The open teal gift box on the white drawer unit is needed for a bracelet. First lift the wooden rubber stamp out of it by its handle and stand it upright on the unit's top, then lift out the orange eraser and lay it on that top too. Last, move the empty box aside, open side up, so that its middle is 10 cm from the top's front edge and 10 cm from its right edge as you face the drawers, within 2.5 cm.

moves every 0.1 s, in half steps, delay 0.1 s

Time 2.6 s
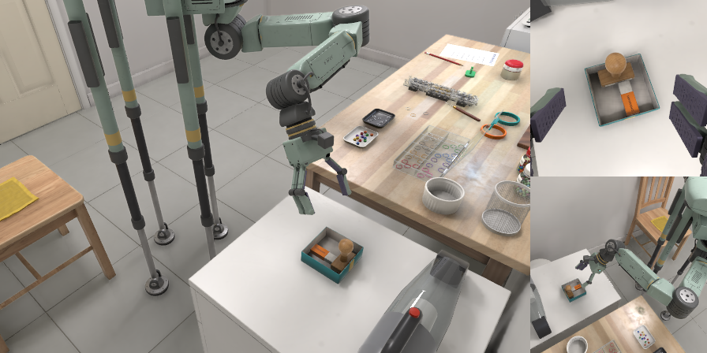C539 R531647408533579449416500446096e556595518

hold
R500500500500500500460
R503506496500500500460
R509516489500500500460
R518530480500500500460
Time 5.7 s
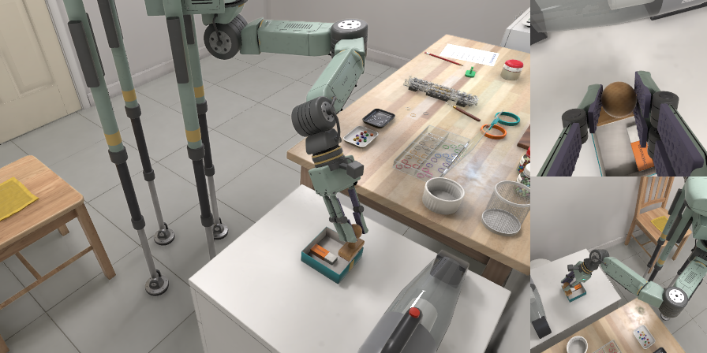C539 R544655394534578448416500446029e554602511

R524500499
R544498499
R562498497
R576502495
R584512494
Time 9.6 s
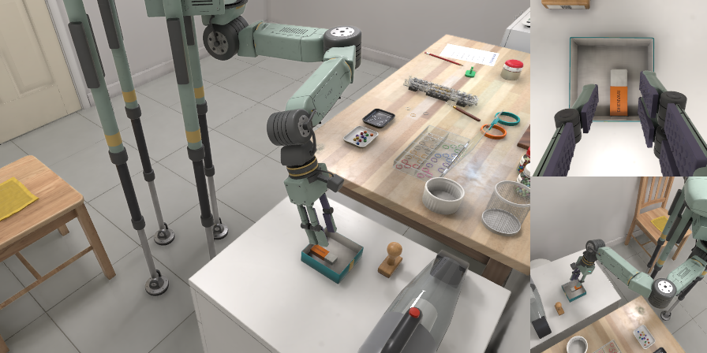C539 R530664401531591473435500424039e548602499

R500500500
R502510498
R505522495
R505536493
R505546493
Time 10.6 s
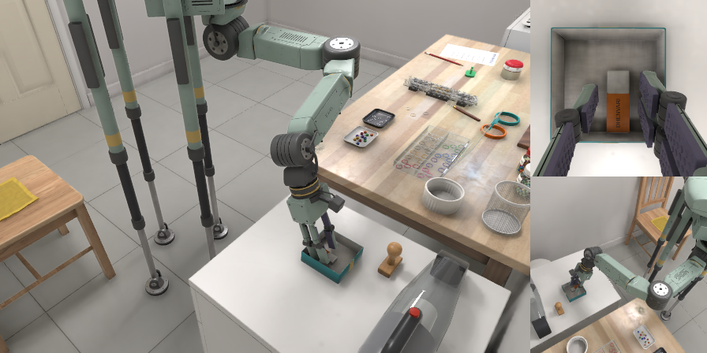C539 R531676399531591474435500424038e548608498

hold
hold
hold
R500490500
R502476502
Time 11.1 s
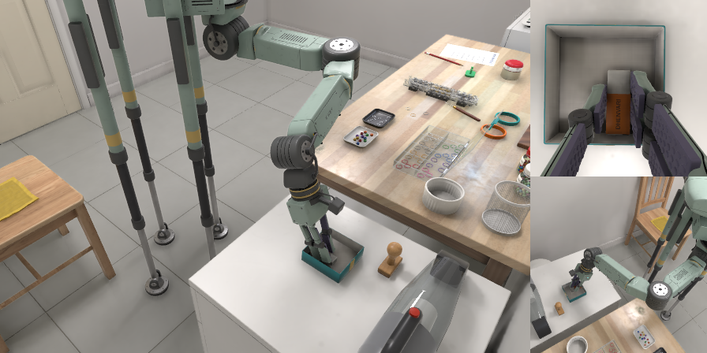C539 R531677399531591474435500424022e547609498

R502456504500500500497
R503448508
R503456512
R502472516
R499488510
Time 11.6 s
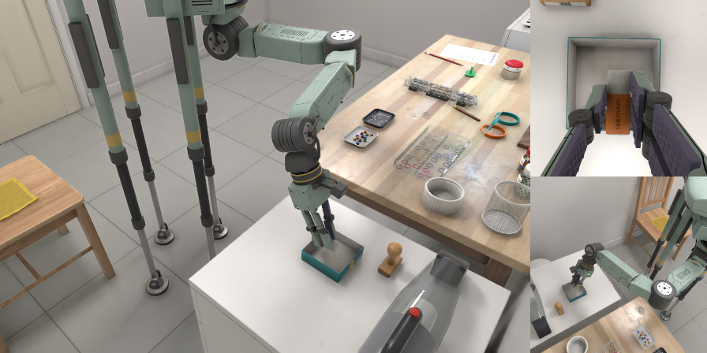C539 R532668401531591474435500424022e548604500

R498496504
hold
hold
R500500514
R496498533
R493498557
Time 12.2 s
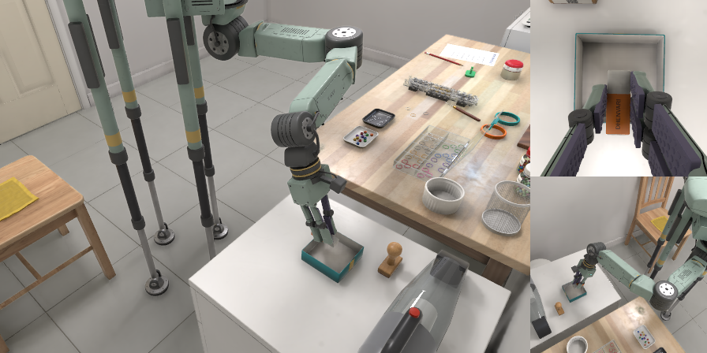C539 R532666403531591474435500424022e549603502

R489498578
R490498598
R489500608
R490518598
R489538580
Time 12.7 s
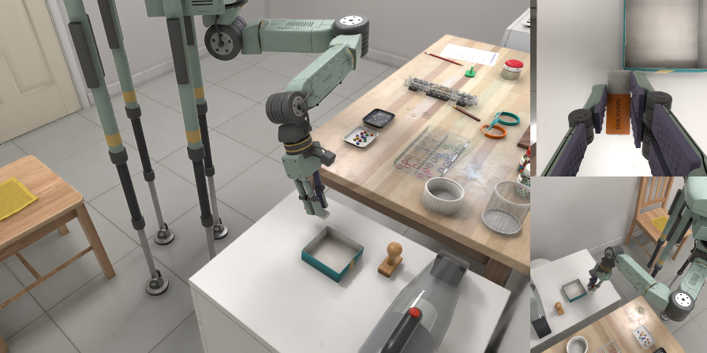C539 R529666426531591473435500424022e556601518

R494552549
R496554521
R498542504
R500528500
hold
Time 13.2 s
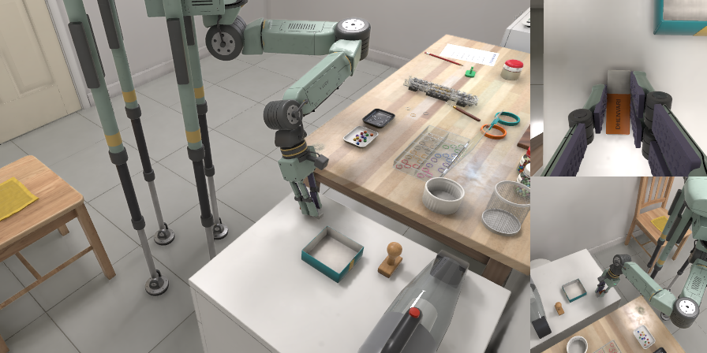C539 R528677435531591474435500424022e559606525

R500504500
hold
hold
R500502500500500500517
hold
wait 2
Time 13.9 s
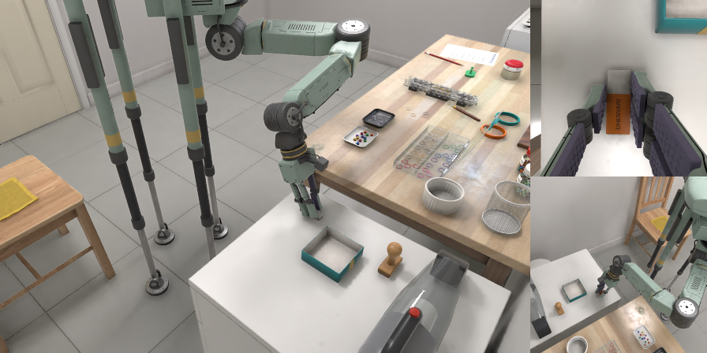C539 R528678435531591474435500424026e559607525

hold
hold
hold
hold
R498490500498500498540
R496476500498500496540
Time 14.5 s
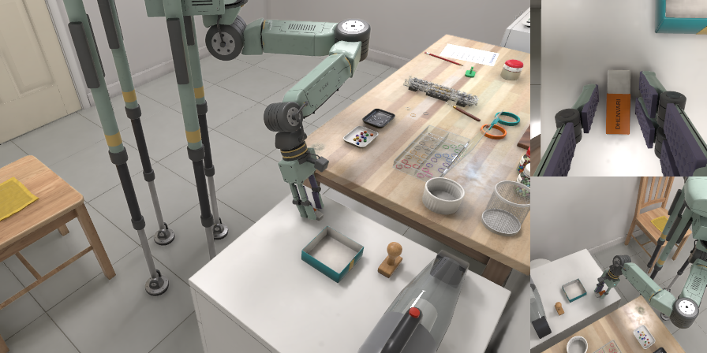C539 R528678435531591474435500424038e559607525

R498454496495500493540
R496440484491500491540
R500448454489500489540
R505468421488500487540
R510488402490500485540
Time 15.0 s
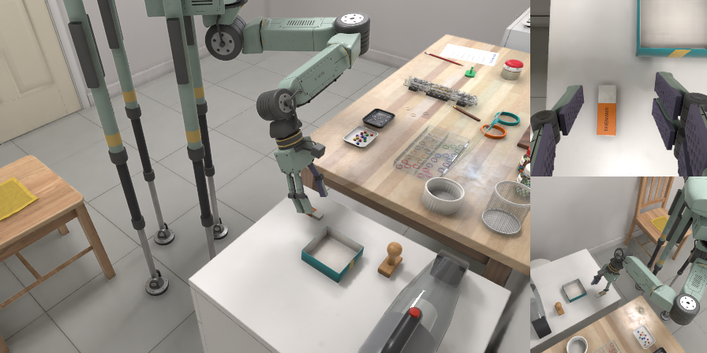C539 R527667429537587468435500424070e558602523

R510496400490500487540
R510500412491500489537
R509500422491500491500
R508500447493500493500
R504500465493500495500
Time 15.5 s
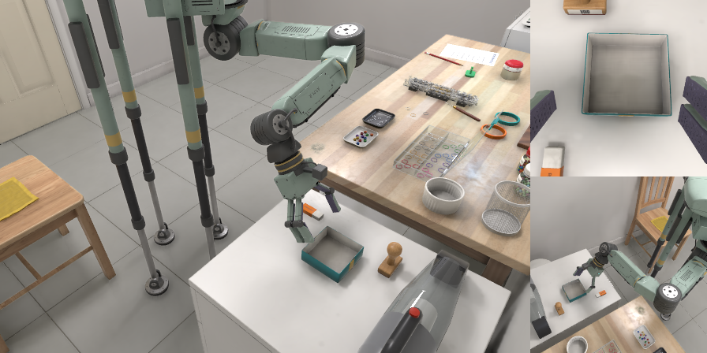C539 R530666406546580462435500424114e551602506

R502500482
hold
R500500500500502500500
hold
hold
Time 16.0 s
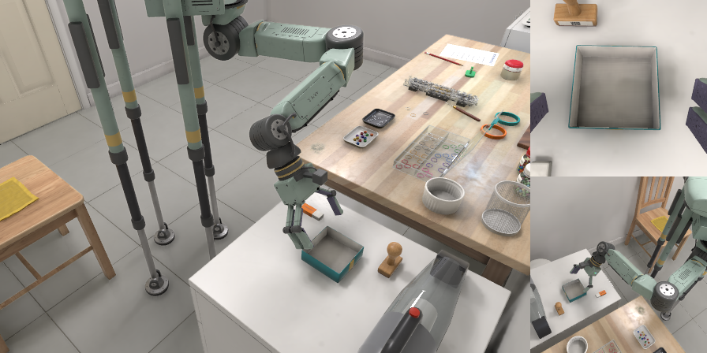C539 R530666403547579460435500424120e550603503

R506510499
R510522497500502500500
R517536490
R520542485500502500500
R520542483e497518492
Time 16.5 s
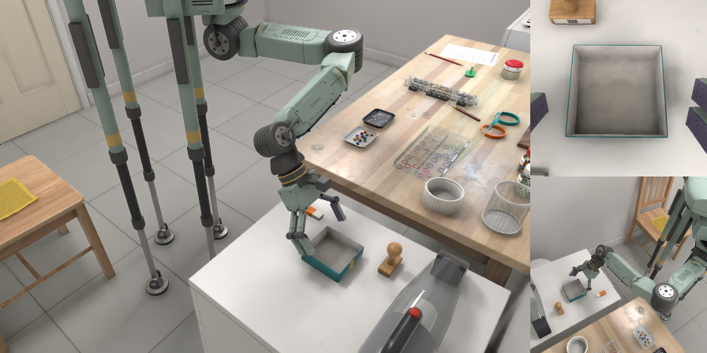C539 R533671402546579459434500425120e550605503

R518534486e497512494
R513526488
R507522493500500500480
R503510496
hold
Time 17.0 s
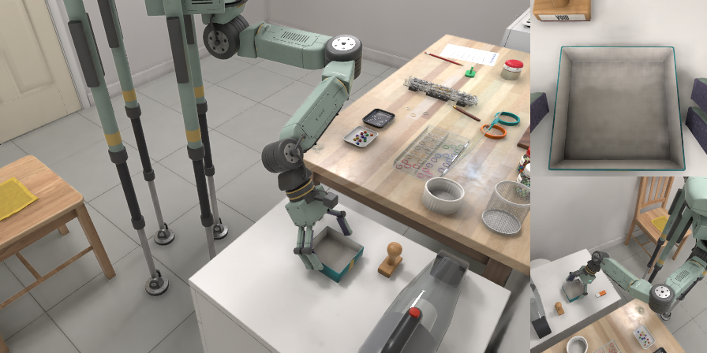C539 R536678399546579459434500425120e550609501

R502500500
hold
hold
R500500500500500500497
hold
R500492500500500500496
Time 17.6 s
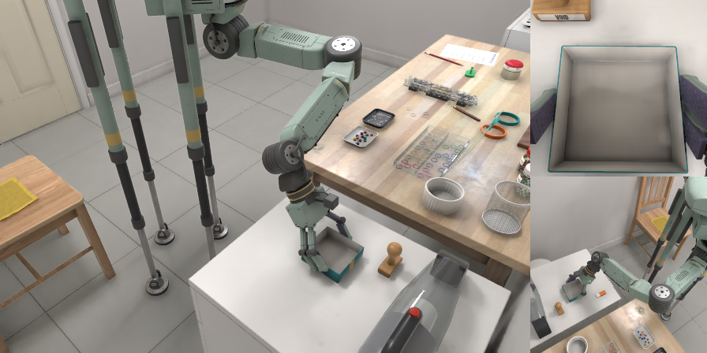C539 R536679399546579459434500425101e549609501

R498484500500500500508
R494472499
R488468497
R485472496
R487482495
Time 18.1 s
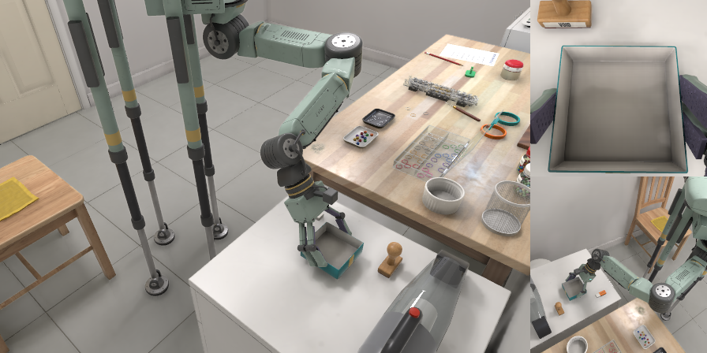C539 R535674399546579459434500425101e549607501

R494492499
hold
R498500500
hold
hold
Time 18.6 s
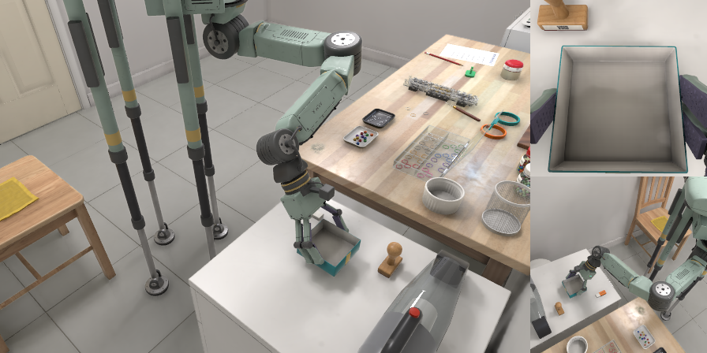C539 R533672398546579459434500425101e549606500

hold
R488498497
R473498493
R448498488
R432498484
R413498480
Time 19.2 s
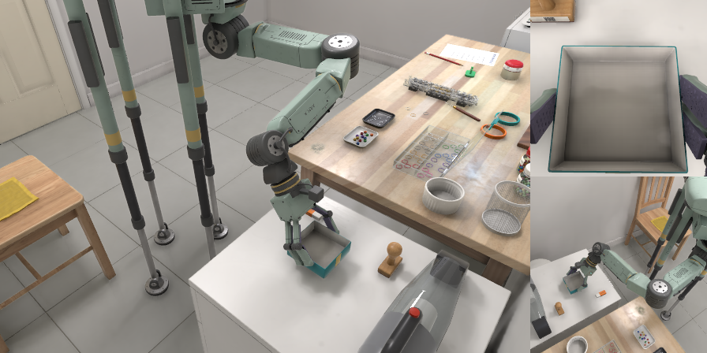C539 R526671397546579459434500425101e547606497

R402498475
R392498475
R392498475
R399504478e443502444
R413514480
